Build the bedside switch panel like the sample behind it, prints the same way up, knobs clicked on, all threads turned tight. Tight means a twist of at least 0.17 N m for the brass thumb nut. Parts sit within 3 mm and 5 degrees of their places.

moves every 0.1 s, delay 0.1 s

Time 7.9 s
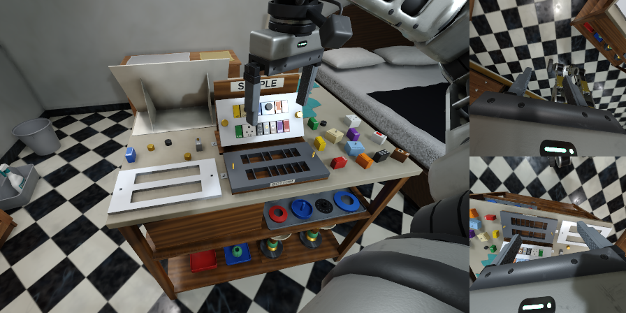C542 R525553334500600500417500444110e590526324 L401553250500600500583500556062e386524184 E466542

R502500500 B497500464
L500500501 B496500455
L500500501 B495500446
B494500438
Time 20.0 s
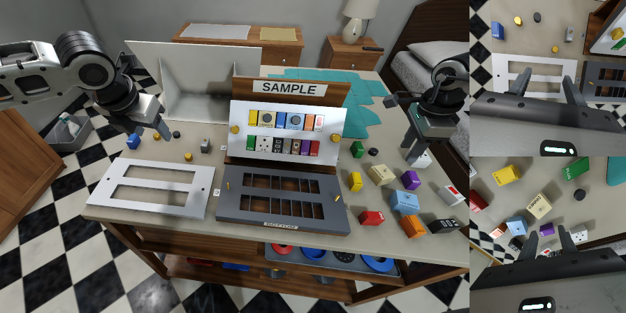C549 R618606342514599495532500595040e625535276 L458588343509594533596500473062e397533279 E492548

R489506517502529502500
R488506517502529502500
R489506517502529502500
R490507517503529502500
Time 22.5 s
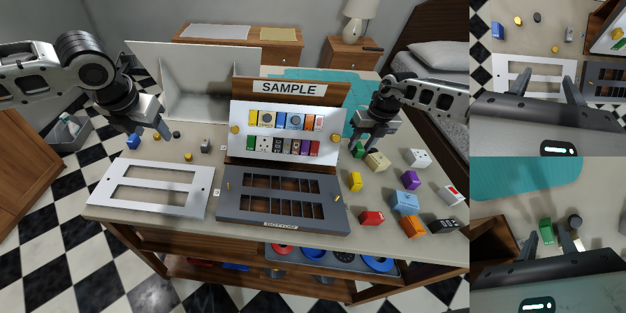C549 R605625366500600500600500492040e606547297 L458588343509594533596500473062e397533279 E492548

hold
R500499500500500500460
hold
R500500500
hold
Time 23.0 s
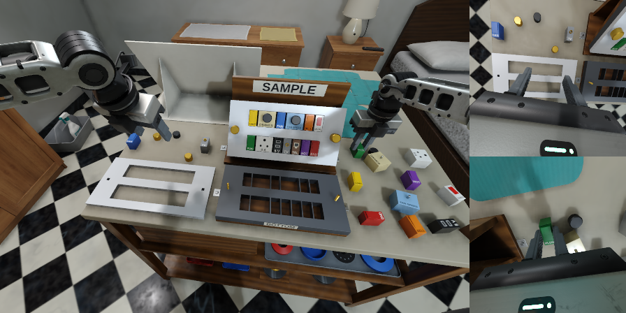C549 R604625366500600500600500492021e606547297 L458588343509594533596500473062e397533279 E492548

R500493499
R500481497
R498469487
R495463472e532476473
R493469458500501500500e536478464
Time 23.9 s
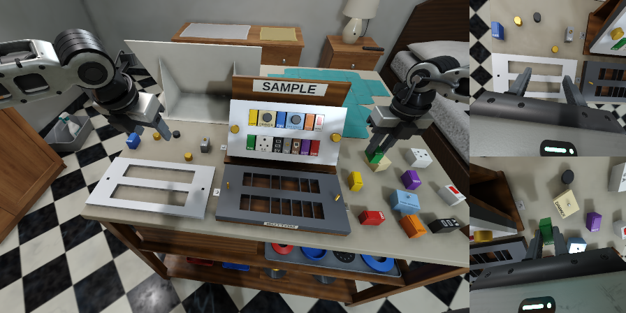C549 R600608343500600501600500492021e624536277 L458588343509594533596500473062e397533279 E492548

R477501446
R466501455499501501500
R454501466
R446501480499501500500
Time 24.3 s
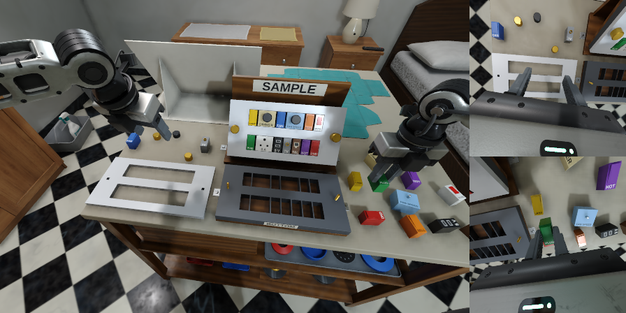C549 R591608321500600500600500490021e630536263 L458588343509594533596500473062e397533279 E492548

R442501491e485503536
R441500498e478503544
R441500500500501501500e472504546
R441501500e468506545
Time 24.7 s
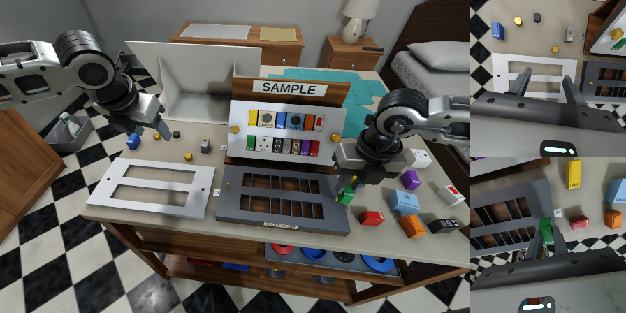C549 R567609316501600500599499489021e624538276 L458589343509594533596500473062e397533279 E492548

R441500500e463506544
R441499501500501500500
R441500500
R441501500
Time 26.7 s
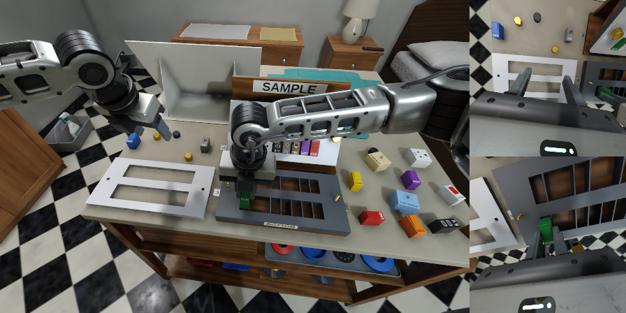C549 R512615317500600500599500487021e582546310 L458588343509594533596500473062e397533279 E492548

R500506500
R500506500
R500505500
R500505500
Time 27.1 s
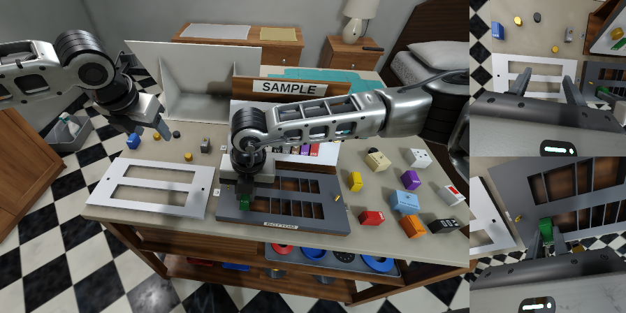C549 R512618317500600500599500487021e582547310 L458588343509594533596500473062e397533279 E492548

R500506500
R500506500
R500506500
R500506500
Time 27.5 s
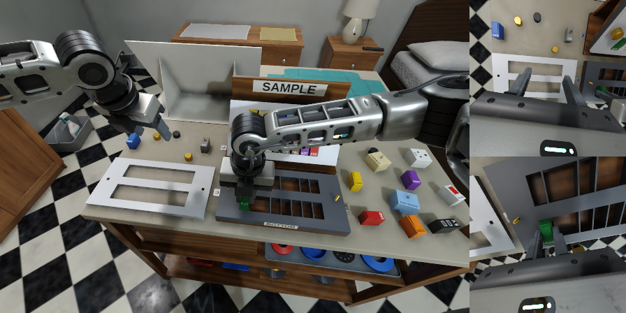C549 R512620317500600500599500487021e581549310 L458588343509594533596500473062e397533279 E492548

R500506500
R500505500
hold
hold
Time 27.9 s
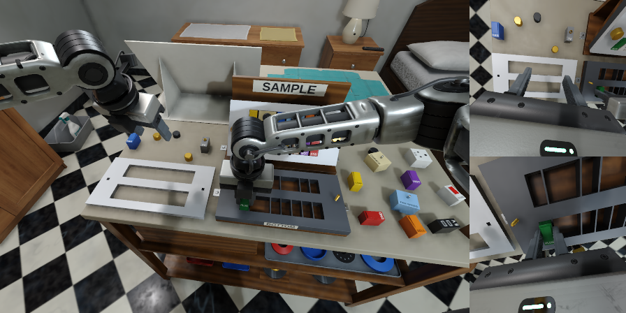C549 R512622317500600500599500487021e581550310 L458588343509594533596500473062e397533279 E492548

R500500500
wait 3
R500500500500500500540
R500500500500500500540
R500500500500500500521
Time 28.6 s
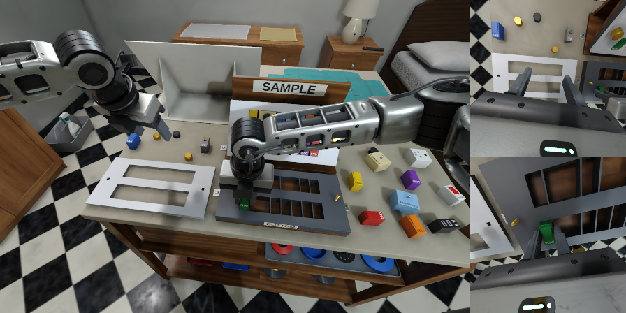C549 R512622317500600500599500487041e581550310 L458588343509594533596500473062e397533279 E492548

hold
hold
R502492500
R505480499
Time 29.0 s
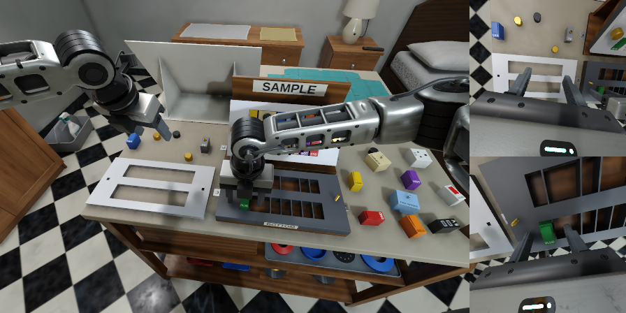C549 R512622317500600500599500487062e581550310 L458588343509594533596500473062e397533279 E492548

R517472498500493500500
R533471495500481500500
R547478493500473500500
R555489492500471500500
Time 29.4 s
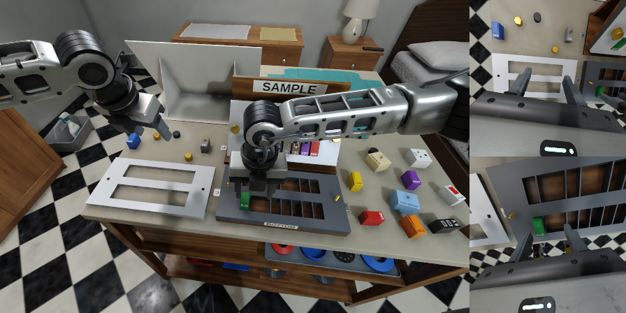C549 R519612316500600500600500499062e590544308 L458588343509594533596500473062e397533279 E492548

R558498491500471500500
R558501491499471500500
R558500491499470499500
R558500492500470499500
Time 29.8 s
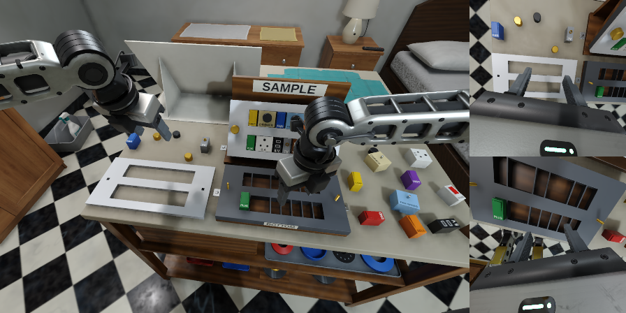C549 R543610312500600500591500541062e611540293 L458588343509594533596500473062e397533279 E492548

R558500492500470500500
R558500492500470500500
R558500491500470499500
R558501491500470499500
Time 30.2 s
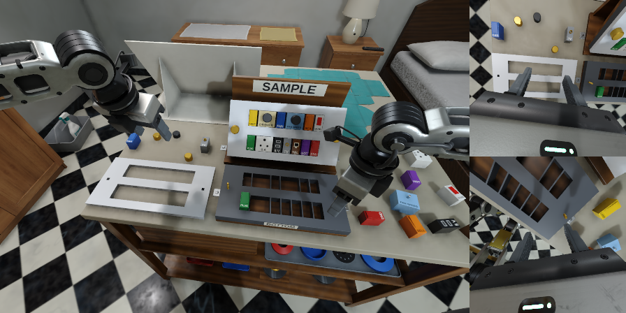C549 R567609308499600500566500575062e627537271 L458588343509594533596500473062e397533279 E492548

R558500492500470500500
R559500492499470500500
R558503491499470499500e505498457 Le500500501
R556508491500470499500e502499464
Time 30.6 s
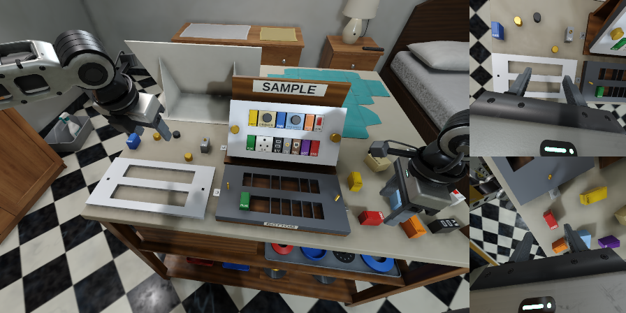C549 R592609304499600500528500596062e633534249 L458588343509594533596500473062e397533279 E492548

R545514493500476500500e500500476 Le500500501
R529520496500485500500
R513518499500493499500
R504509499
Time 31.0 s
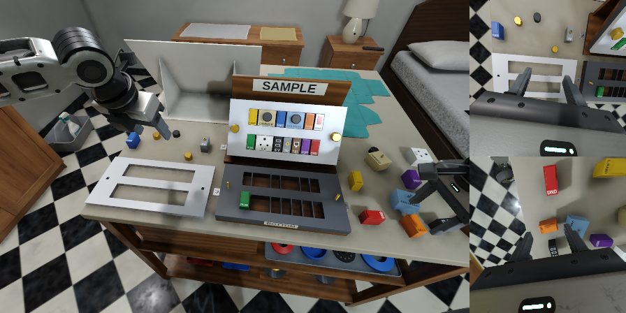C549 R611614301499600500495500600062e634533238 L458587343509594533596500473062e397532279 E492548

hold
R500500500
hold
R500505501500501500500
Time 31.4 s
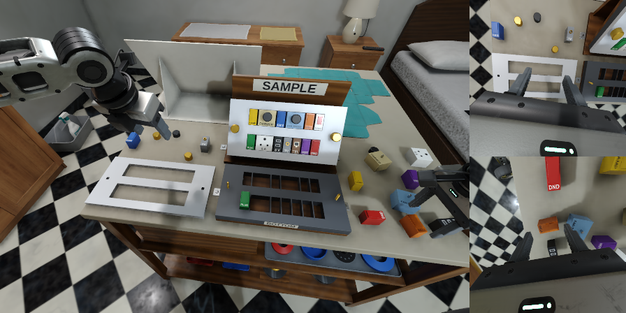C549 R612617301500600500493500600062e634533239 L458587343509594533596500473062e397532279 E492548

R499513501500502501500
R500518501
R500518501500501500500
R500512500
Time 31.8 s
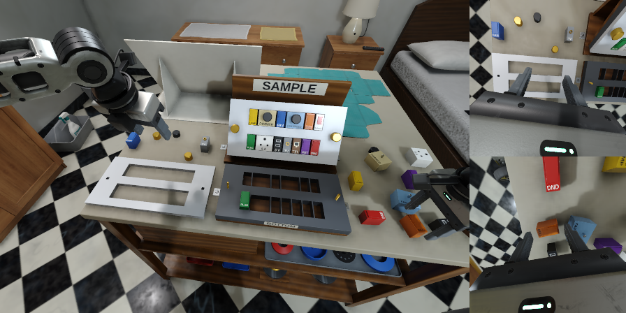C549 R612621301499600500495500600062e634533241 L458587343509594533596500473062e397532279 E492548

R500505500
hold
hold
R500500500500500500460
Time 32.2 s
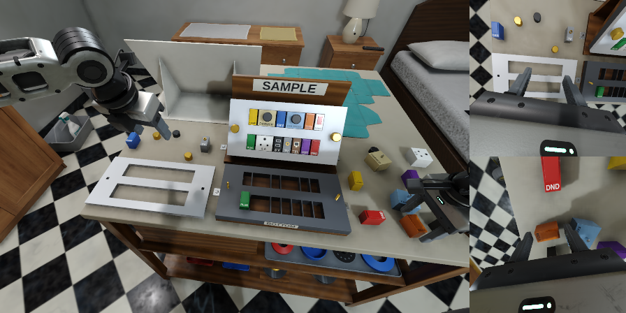C549 R612624302500600500495500600062e634534243 L458587343509594533596500473062e397532279 E492548

R500500500500500500460
R500500500500500500460
R500500500500500500490
R499497500500500500490
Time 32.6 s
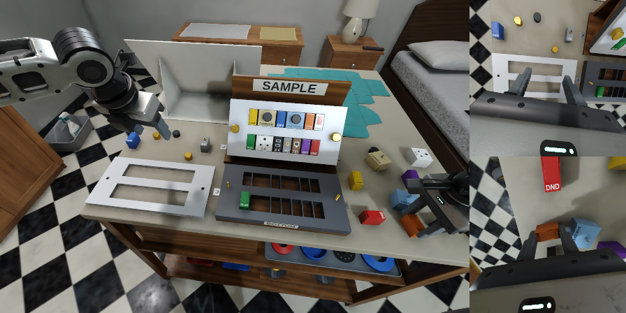C549 R612624302500600500495500600043e634534243 L458587343509594533596500473062e397532279 E492548

R498485500500500500490
R495472503
R483464508500502500500
R468464515500504500500
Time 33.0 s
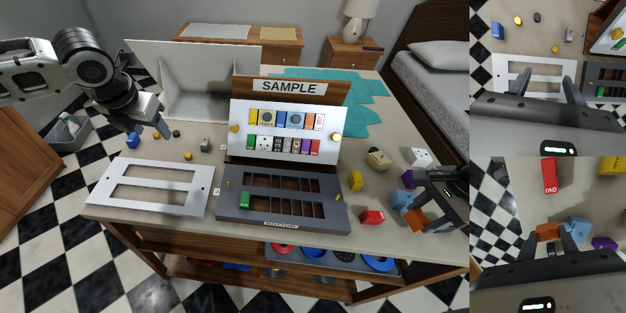C549 R610616302500600500496500600043e634533241 L458587343509594533596500473062e397532279 E492548

R456476521500504500500
R449490524500504500500
R445498525500505500500e491503555
R445500525500505500500e485500558
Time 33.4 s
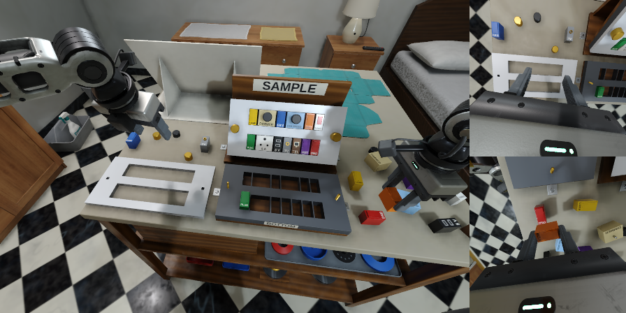C549 R591608311500600500502500600043e633534252 L458588343509594533596500473062e397533279 E492548

R445500526500505500500e479500558
R446501525500504501500e474501555
R446502525500504501500
R449503524501504500500
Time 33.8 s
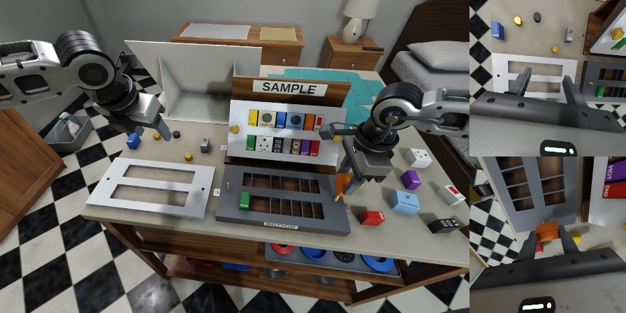C549 R568609322500600500509500600043e625535276 L458588343509594533596500473062e397533279 E492548

R460507518501504500500
R473510512
R488507506
R497503502
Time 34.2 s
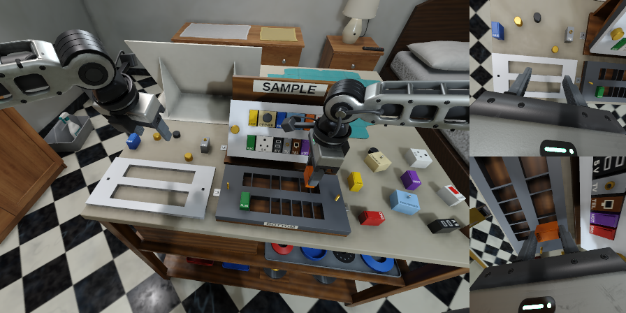C549 R553612329500600500513500599043e613538292 L458588343509594533596500473062e397533279 E492548

R500500500
hold
hold
R501502500500501500500
R501505499
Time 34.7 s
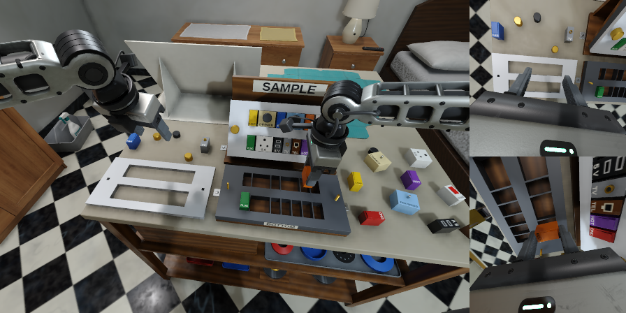C549 R553612329500600501513499599043e612538293 L458588343509594533596500473062e397533279 E492548

R500506499
R500506500
R500506500
R500506500
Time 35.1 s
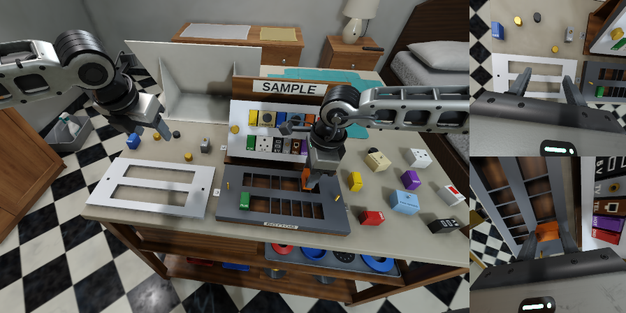C549 R553615329500600500514500599043e612539293 L458588343509594533596500473062e397533279 E492548

R500506500
R500506500
R500506500
R500505500
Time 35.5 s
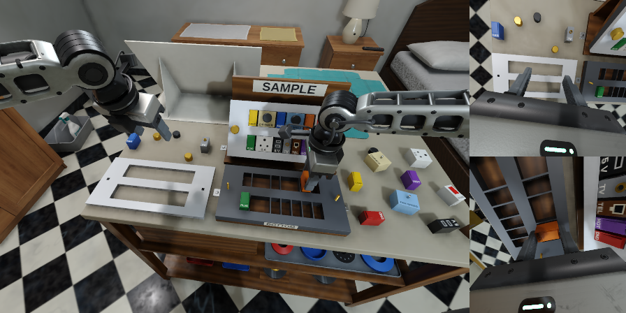C549 R553617329500600501514499599043e612540293 L458588343509594533596500473062e397533279 E492548

R500505500
R500506500
R500506500
R500506500
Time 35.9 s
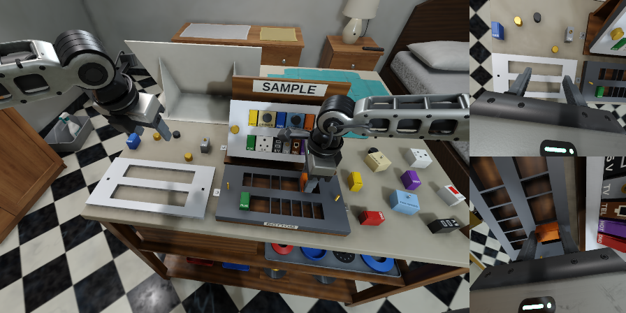C549 R553620329500600500514500599043e611541293 L458588343509594533596500473062e397533279 E492548

R500506500
R500506500
R500505500
hold
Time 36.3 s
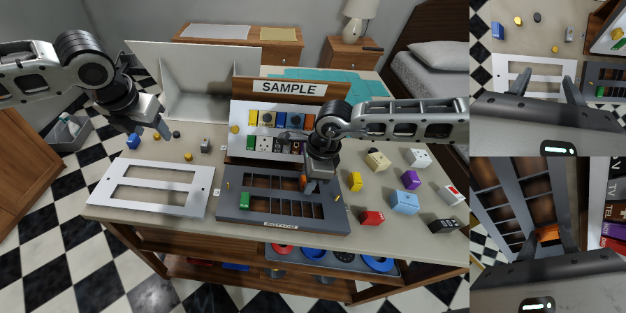C549 R553622329500600501514499599043e611542294 L458588343509594533596500473062e397533279 E492548

hold
R500501500500500500519
hold
hold
hold
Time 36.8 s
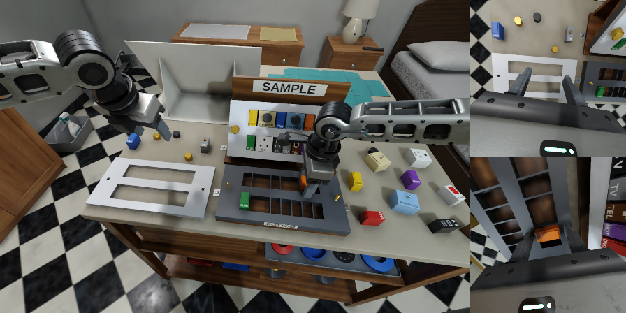C549 R553623329500600500514500599062e611542294 L458588343509594533596500473062e397533279 E492548

R500499500
R500491500
R501479500
R508467501500501500500
R518459503499502500500
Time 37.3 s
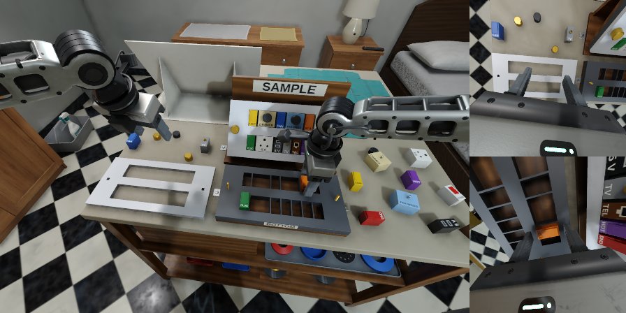C549 R553619329500600500514500599062e611541293 L458588343509594533596500473062e397533279 E492548

R532466505499503500500
R544479506500503500500
R551492507500503500500e521493473
R552499508500503500500
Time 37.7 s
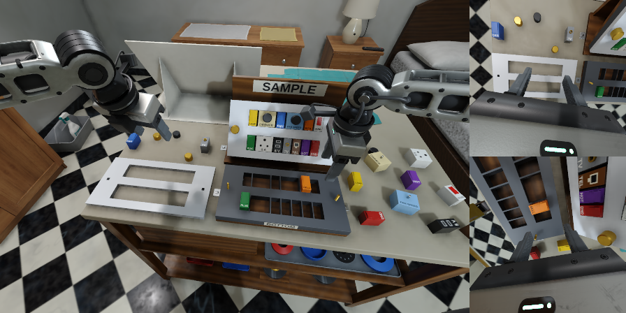C549 R566605331500600500517500598062e619536285 L458588343509594533596500473062e397533279 E492548

R549510508499504500500
R545522506499504500500
R532528504
R516528502
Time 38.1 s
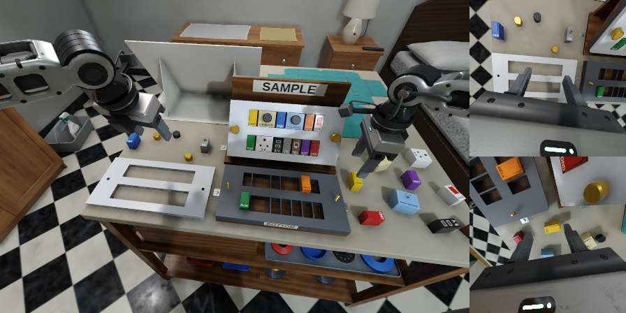C549 R586609334499600499523501597062e625536276 L458588343509594533596500473062e397533279 E492548

R505519501
R501508500
hold
R499500500
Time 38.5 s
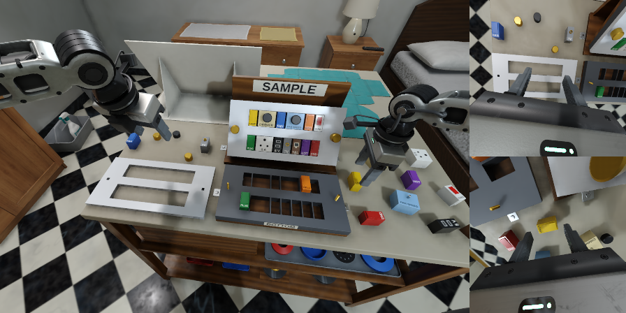C549 R591617334499600499523501597062e625538276 L458588343509594533596500473062e397533279 E492548

hold
hold
R499509500501499499500
R499517501501498499500
R499520500
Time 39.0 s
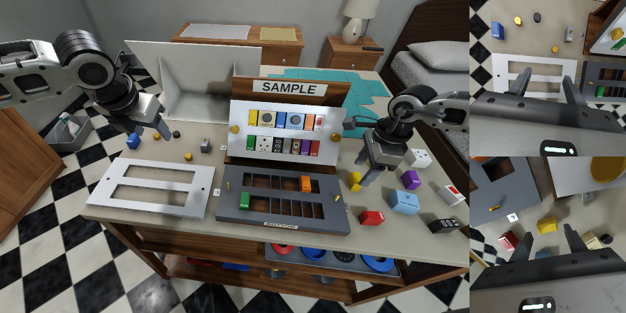C549 R590618335500600500522500597062e625538276 L458588343509594533596500473062e397533279 E492548

R500516500500499500500
R500510500
hold
R500500500
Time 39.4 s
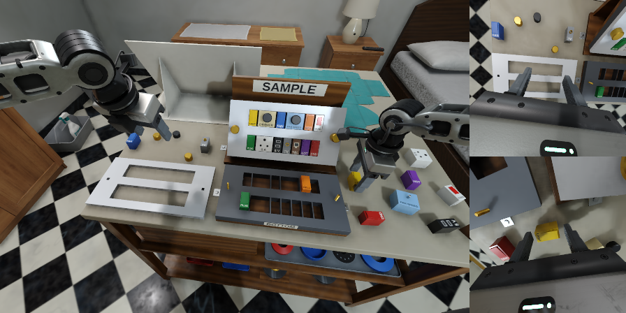C549 R590625335501600500521500598062e623540278 L458588343509594533596500473062e397533279 E492548

hold
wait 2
R500500500500500500460
R500500500500500500460
R500500500500500500460
